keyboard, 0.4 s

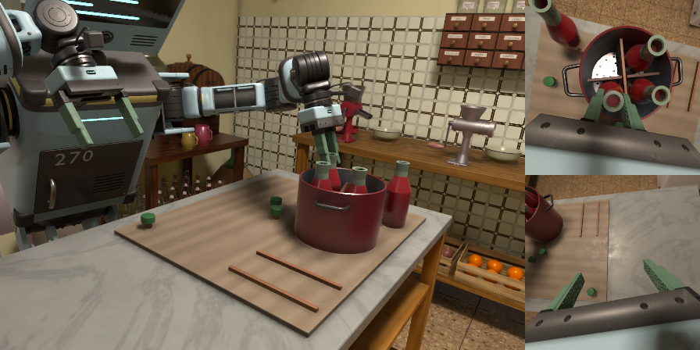R -250 153 671, 52 82 -25, -44 0 -90, 105. L 168 224 863, 28 93 -23, -64 0 -77, 30. Base. Camera 393, 2 30 95, 100 -6 0

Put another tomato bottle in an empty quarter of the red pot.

L> f5 x30
